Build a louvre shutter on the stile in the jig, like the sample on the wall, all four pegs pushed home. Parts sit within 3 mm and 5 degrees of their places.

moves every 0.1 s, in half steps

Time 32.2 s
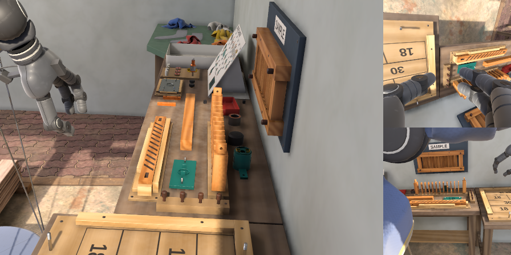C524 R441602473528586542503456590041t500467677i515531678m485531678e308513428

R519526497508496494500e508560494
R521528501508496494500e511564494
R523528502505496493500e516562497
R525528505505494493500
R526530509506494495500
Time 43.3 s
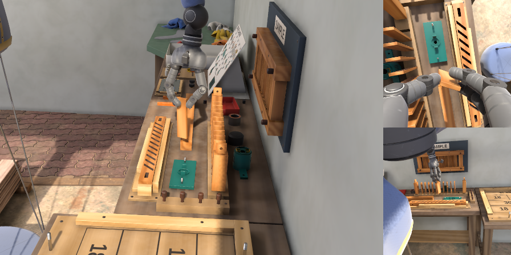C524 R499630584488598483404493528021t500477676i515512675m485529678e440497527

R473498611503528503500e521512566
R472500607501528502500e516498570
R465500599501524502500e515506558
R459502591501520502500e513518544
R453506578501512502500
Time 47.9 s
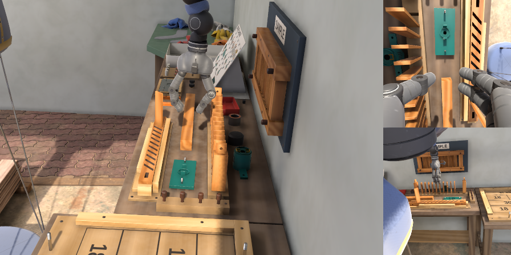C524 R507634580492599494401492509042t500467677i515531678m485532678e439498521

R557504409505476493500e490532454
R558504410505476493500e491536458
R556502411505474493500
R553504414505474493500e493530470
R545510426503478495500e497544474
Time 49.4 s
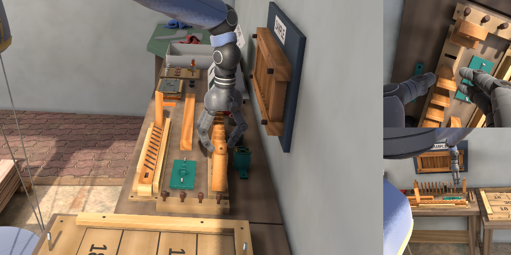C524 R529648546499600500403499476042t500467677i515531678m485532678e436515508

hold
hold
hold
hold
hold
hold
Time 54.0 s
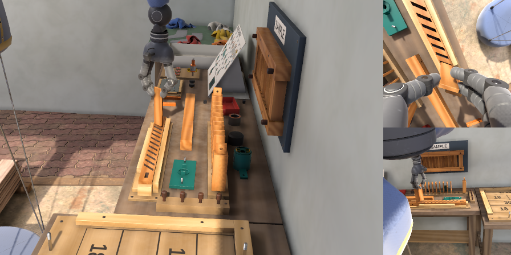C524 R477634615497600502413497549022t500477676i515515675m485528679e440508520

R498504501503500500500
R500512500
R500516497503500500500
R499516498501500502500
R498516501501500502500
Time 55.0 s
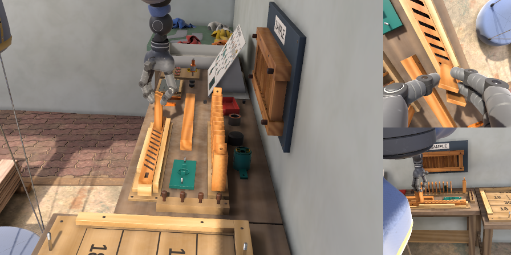C524 R478641615496600504413495549022t500476676i515515675m485527678e441513519

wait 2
R497498503t500507498m500489497
R497496503t500502499m500496499
R497494503t500499500i500501500m500501500
R498490501t500498500i500502500m500502500
R498480501t500497500i500504500m500503500
R498468501t500496500i500505500m500504500
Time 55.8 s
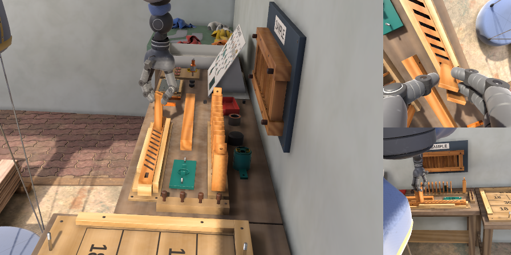C524 R478639614496600504413495549027t500474676i515516675m485530679e440512518

R503456495500498500500t500494500i500512502m500505500e493472495
R513454484499494498500t500495500i500512502m500502499
R530470464499486498500i500510502m500499499
R549492443499478498500
R563504429499474498500
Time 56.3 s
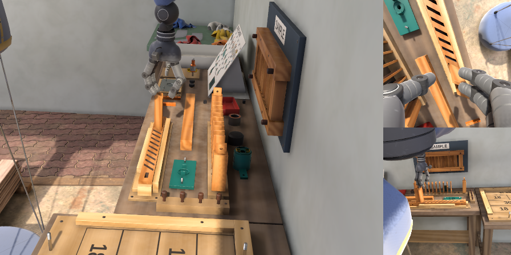C524 R485631607497600503408496540041t500468676i515530678m485532678e438506515

R568506422499472498500
R567504421497470497500i500501500e494490489
R565504422497470497500
R568502422499472496500
R567504421497472497500
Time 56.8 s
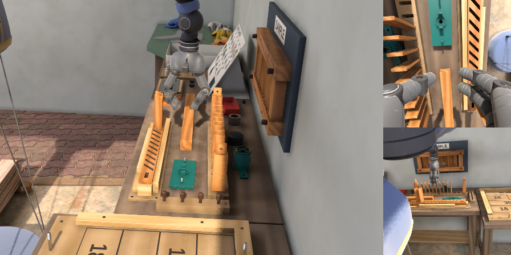C524 R504634585497600502401497513042t500467676i515531678m485532678e436504511

R568504420497470497500
R568504422497470497500
R568504422499472496500
R565504425498472494500
R554510434496476495500e508536504
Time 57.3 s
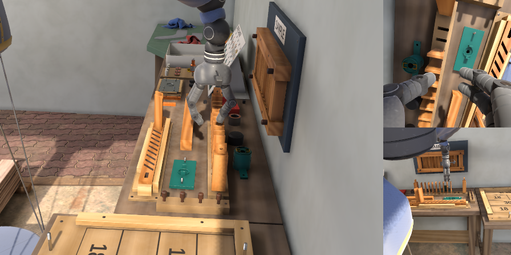C524 R523636563498600501401498486042t500467676i515531678m485532678e436504511

R542520450497480497500e512544508
R524540470e512542511
R509548490499496498500e512538514
R500542500
R497526503
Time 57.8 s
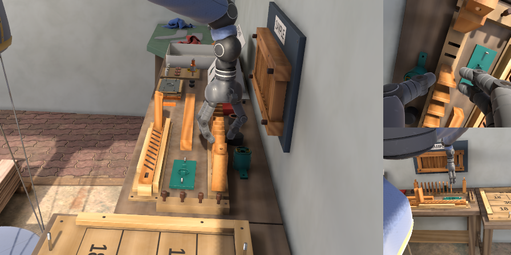C524 R530646555499600500403499476042t500467676i515531678m485532678e438513513

R497510503
hold
hold
hold
R497498503t500508500i500492500m500492500
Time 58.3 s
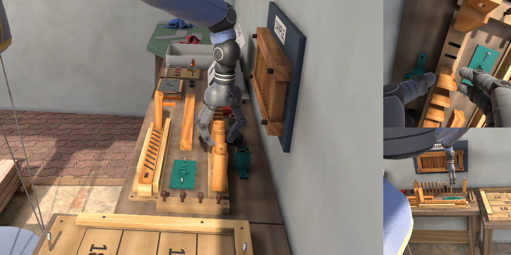C524 R530648555499600500403499476041t500468676i515531678m485532678e438514513

R497500505t500501500i500499500m500499500
Rt500505499i500496499m500496499
R497500503t500505500i500495500m500495500
R497502500t500504500i500496500m500496500
R498502501t500498501i500497501m500502501
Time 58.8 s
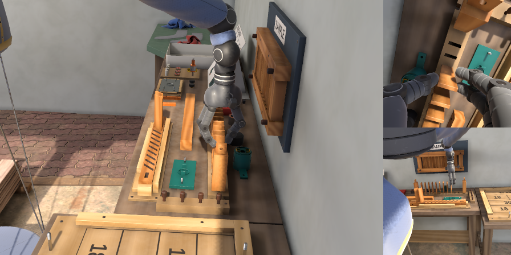C524 R530649555499600500403499476030t500473677i515524678m485527678e438515513

R497502503t500502500i500501500m500499500
Rt500507498i500497499m500495499
Rt500511497i500494498m500491498
Rt500511496i500493498m500490497
R497494503t500511497i500494499m500488497
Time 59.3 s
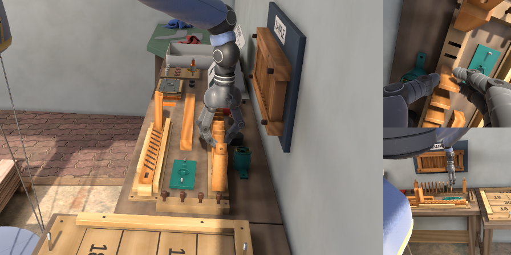C524 R529649555499600500403499476024t500477676i515518676m485528678e439515513

R498480501i500496499m500487497
R497464503
R493440504t500509497m500486496
R483422504500502500500
R456428503500506500500
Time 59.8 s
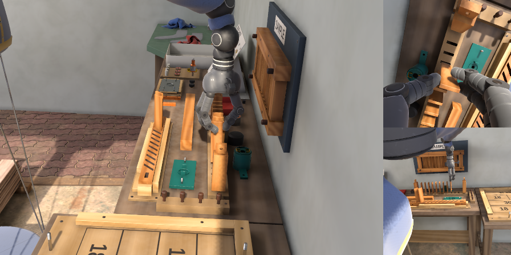C524 R527636555500600500403500478022t500478676i515516676m485529679e436508510

R427450506500512500500e469466450
R414470522501520502500
R415480542501528502500
R431490560501534504500
R449496573501536504500
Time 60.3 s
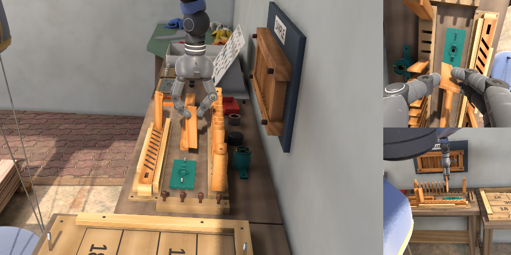C524 R507630565499600501400499501022t500478676i515515676m485529679e429503498

R457498580501538504500
R457498580501538504500e515516521
R459498579503538503500e515516521
R456498578501538502500e516520523
R452500579501534502500e517518527
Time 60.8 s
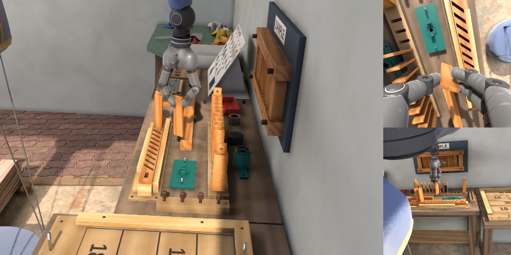C524 R495630586498600502407498536022t500478676i515515676m485529679e433506503

R449504579501530502500
R445506574501520502500
R444508564501512502500
R447510555
R450510547
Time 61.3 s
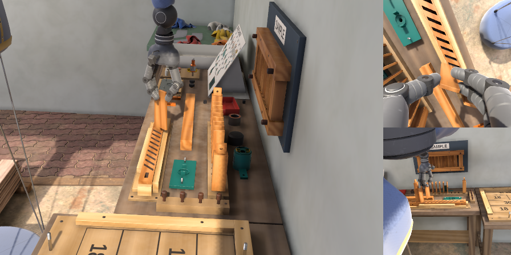C524 R481633603498600502413497549022t500478676i515515676m485529679e436510509

R461508535
R475504523
R488500510
Rt500508497m500485495
hold
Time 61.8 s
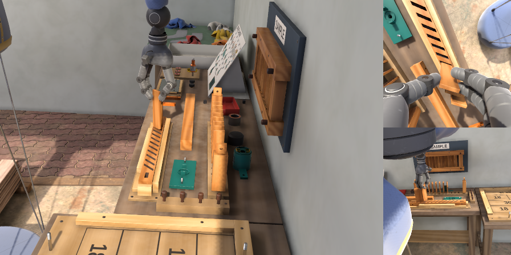C524 R477634607498600503413497549022t500477676i515515676m485528679e437512511

hold
R500504503501500502500
R501512502
R503518500500502503500e504512505
R501518502e504510505
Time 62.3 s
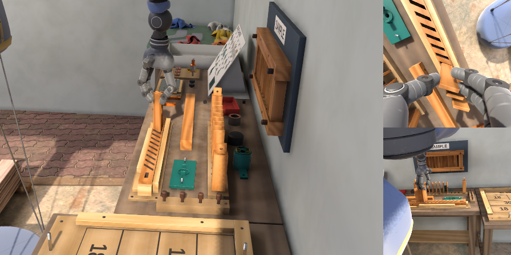C524 R478637607496600503413495549023t500477676i515515676m485528678e438513512

R498516501
R496516501500500500500
R497514503
R498510501
R498504501
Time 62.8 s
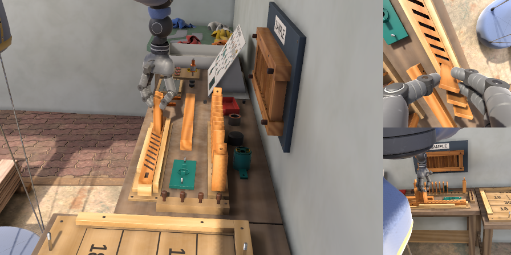C524 R478641607496600503413495549022t500477676i515515676m485528678e438516512

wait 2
R498498501t500504499m500492498
R498496501t500499500m500499500
R498494501t500498500i500502500m500501500
R497490503t500498500i500503500m500503500
R497478503t500497500i500505500m500504500
R498466501t500493500i500510501m500506500
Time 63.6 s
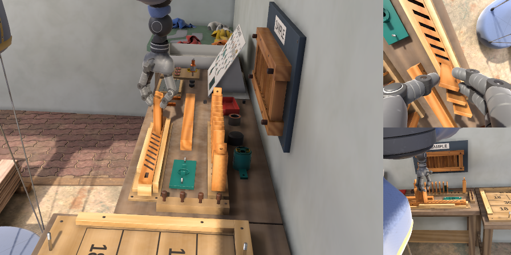C524 R478639607496600503413495549029t500474676i515518675m485531679e438515512

R505456496500496500500i500511502m500503500
R515454490500492500500i500509502m500499500
R538470471500484500500t500498500i500506501
R558490454499476498500e495484494
R572504440499470498500e496490495
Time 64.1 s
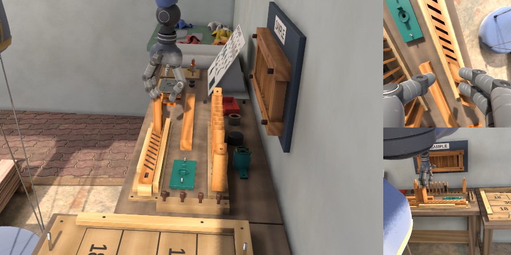C524 R486632600496600503408495539042t500467676i515530677m485532679e436509510

R578506435499466496500e497494497
R580506433499466496500e501496504
R581504435497466497500
R581504435498464494500
R578504435498464494500
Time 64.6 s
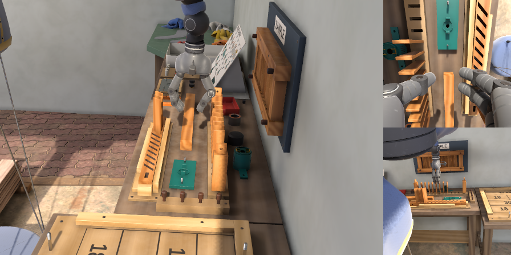C524 R508634582497600501400497507042t500467676i515531677m485532679e436507511

R579506432499466496500
R577508436497468497500
R567514447496472495500
R554522458498476494500
R529538473499486496500e514524523
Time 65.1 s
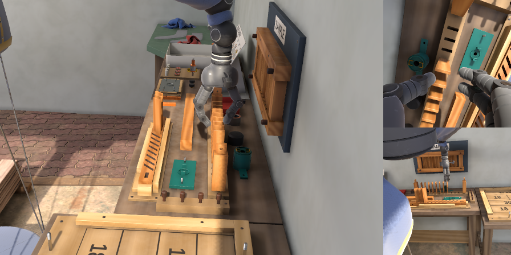C524 R528638565499600500402499479042t500467676i515531677m485532679e439509516

R511548491499494498500e511536517
R501540502499498498500e509536511
R497528503e506526508
R497510503
hold
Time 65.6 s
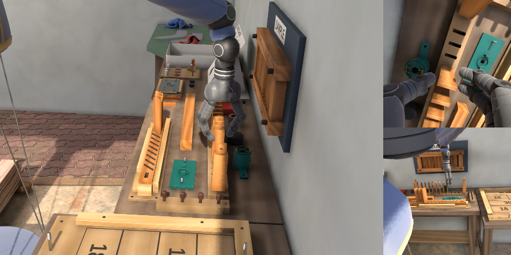C524 R530648564499600500403499476042t500467676i515531677m485532679e440514518

hold
hold
hold
R497498503t500504500i500497500m500495499
R497500503t500507500i500494500m500493499
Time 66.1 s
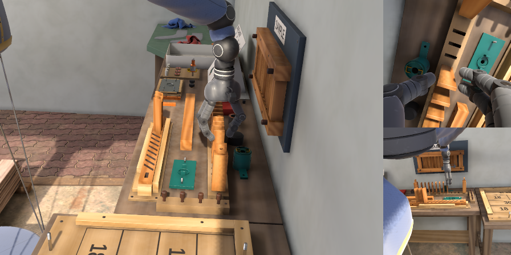C524 R530648564499600500403499476041t500468676i515530677m485531678e440514518

R497502503t500503499i500498500m500496499
R497502503t500502500i500499500m500498500
R497502503t500499500i500496500m500501500
R498502501i500496501
hold
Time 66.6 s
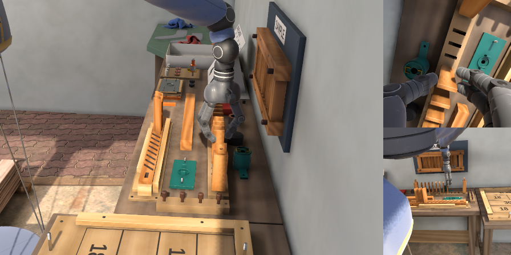C524 R530649564499600500403499476033t500471676i515525678m485528678e441515518

Ri500501500
Rt500505499i500497499m500496499
R497496503t500503500i500497500m500497500
Rt500504500m500496500
Rt500502500i500499500m500498500
Rt500506498i500496498m500494498
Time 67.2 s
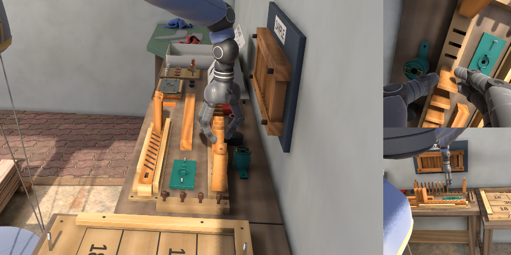C524 R530649564499600500403499476028t500474677i515521678m485527678e441515518

Rt500510496i500494497m500491497
hold
Rt500510497i500495499m500489497
hold
R497484503
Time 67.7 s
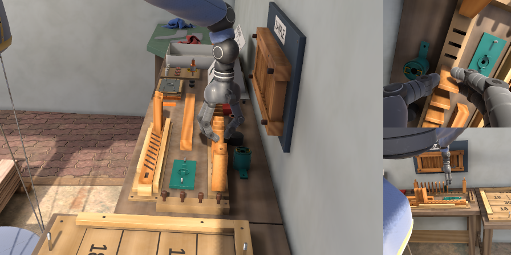C524 R530649564499600500403499476022t500476675i515514675m485527678e441515518

R497466503m500488497
R494442502
R487426503500502500500
R464430504500506500500
R435448507500510500500
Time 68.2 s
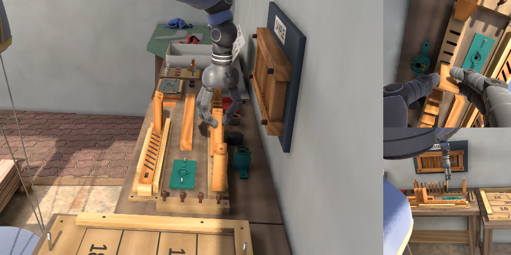C524 R526635564500600500402500478022t500477675i515513675m485528678e437506513

R418466511501518502500i500499500m500486497
R414476522501526504500e476492455
R425488531501532504500e488500476
R441494541501536504500
R455498543501538504500
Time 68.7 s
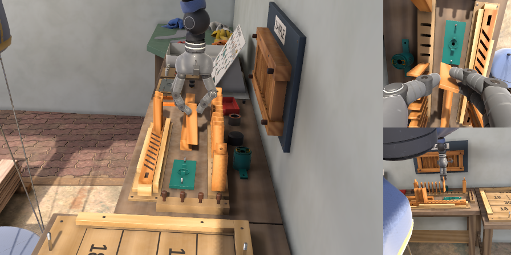C524 R506630570499600501400499503021t500477675i515513675m485528679e431503502

R459498545501536504500
R458498543501536504500
R456498544501536502500
R450500549501536502500
R442502559501534502500t500509498i500499500m500485495e508516509
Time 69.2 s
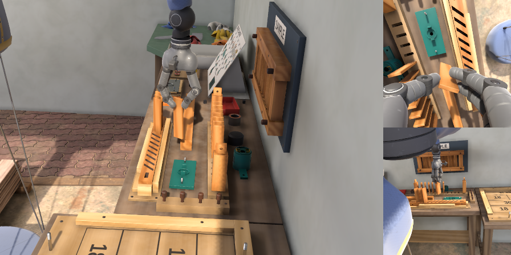C524 R495630582498600502407497537021t500477675i515513675m485528679e431507501

R441508560501524502500e508514509
R442510559501514502500
R446510550500508503500
R451508544
R463506534501500502500
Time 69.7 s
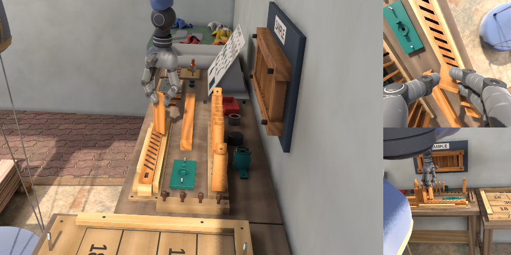C524 R480633596497600502413496549021t500476676i515512675m485527679e434509505

R475504523
R487502513
hold
hold
R497496503
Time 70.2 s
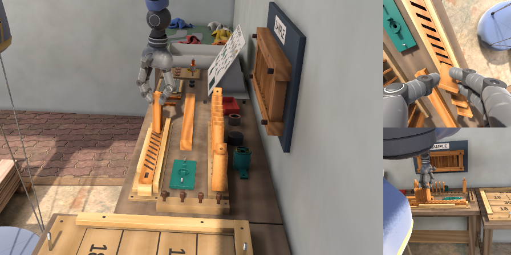C524 R477634599497600503413496549021t500476676i515512675m485527679e434511505

hold
R498504501
R498512501499498498500
R497516503
R497516503
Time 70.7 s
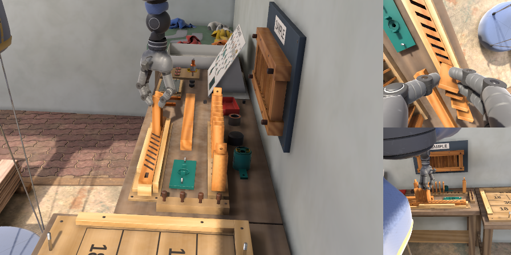C524 R477637599497600502413496548021t500476676i515512675m485527679e435512506

R498516501
R498514501
R497512503e503506503
R497510503
R497504503
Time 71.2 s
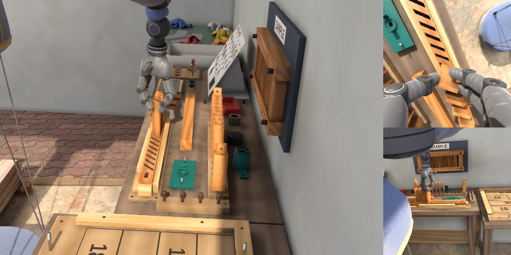C524 R477641599497600502413496548021t500476676i515512675m485527678e435514507

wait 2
R498498501t500507498m500488497
R498496501t500503499m500496499
R497494503t500499500i500501500m500501500
R497492503t500498500i500502500m500502500
R497480503t500497500i500504500m500503500
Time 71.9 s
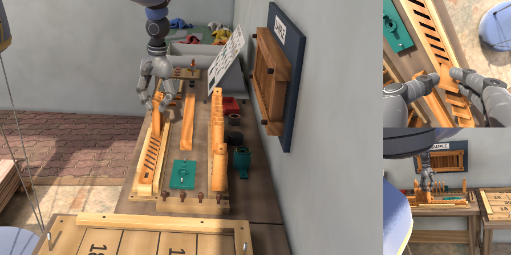C524 R477641599497600502413496548024t500475676i515512675m485529679e435514506

R500468503t500496500i500505500m500503500
R504458499499496498500t500493500i500514502m500506500
R513454494499492498500i500514502m500502499
R537468485500484500500i500512502m500499499
R559490474500476500500i500507501
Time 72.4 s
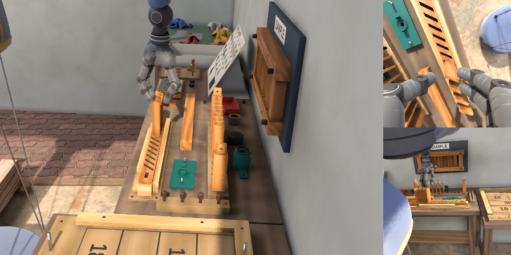C524 R481632597497600502410497542041t500467677i515527677m485533678e434508505

R574502464499470498500e506490516
R582504461497466497500
R583504459497466497500
R583506459499466496500
R583506459499466496500
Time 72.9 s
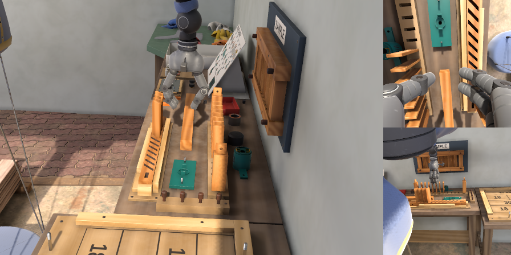C524 R503633586498600501401498513042t500467677i515531678m485532678e436506510

R583506459499464496500
R583506459497464497500e517502543
R580508462497466497500e520504549
R568514469499472496500
R550526476499478496500
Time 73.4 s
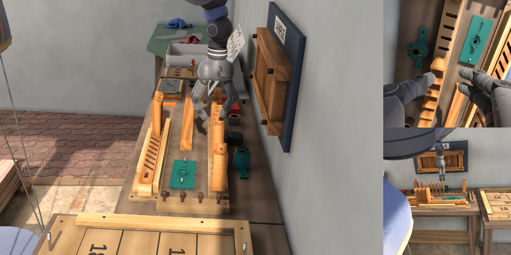C524 R526637575499600500402499482042t500467677i515531678m485532678e440507520

R528540484
R511546494499496498500
R500540500499498498500
R497524503
R495508504
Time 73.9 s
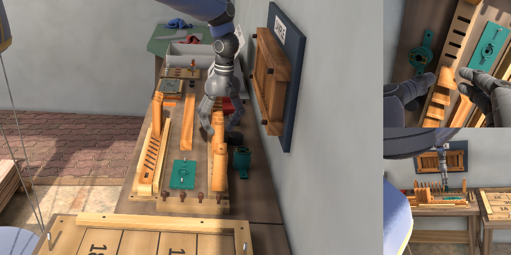C524 R530647573499600500403499475042t500467677i515531678m485532678e442514524

R495500504
hold
hold
R497500503t500508500i500493500m500492500
R495502504t500502500i500499500m500499500
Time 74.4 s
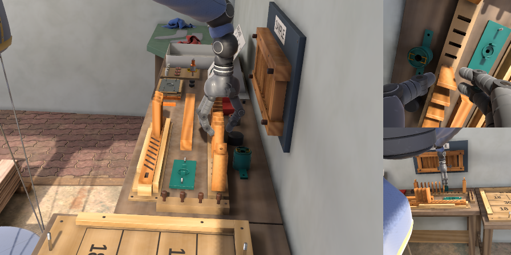C524 R530648573500600500403500476039t500468677i515530678m485530678e442514524

Rt500505498i500496499m500496499
R496500501t500505500i500496500m500495500
R497502500t500504500m500496500
R498502501t500498501m500501501
Rt500497500i500496501
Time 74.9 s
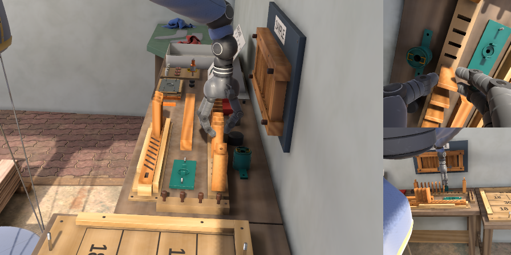C524 R530649573500600500403500476030t500473677i515524678m485527678e442515523

R497500503t500505499i500499500m500496499
Rt500511497i500496498m500492497
Rt500514496i500494497m500490497
R497494503t500511497m500489497
R497482503m500487497
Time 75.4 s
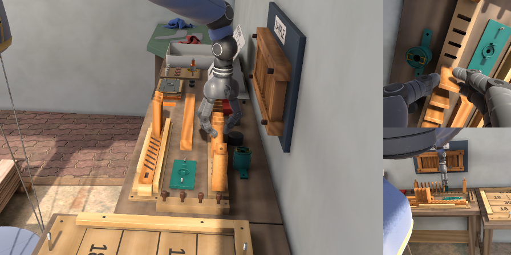C524 R530649573500600500403500476024t500477676i515518676m485528678e442515523

R497466503i500498500
R494442502m500485496
R488426502500502500500
R464432504500506500500
R436450504500510500500e480468460
